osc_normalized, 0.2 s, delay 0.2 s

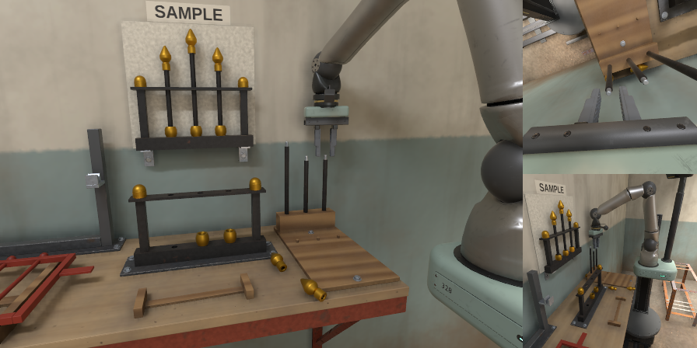R 210 -385 211, -1 0 -100, 97 -24 -1, 27. Base. Camera 550 364 312, -21 -96 -19, -98 21 -1

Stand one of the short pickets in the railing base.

[-0.002, -0.001, -0.042, 0.000, 0.000, 0.000, 0.50, 0.000, 0.000, 0.000]
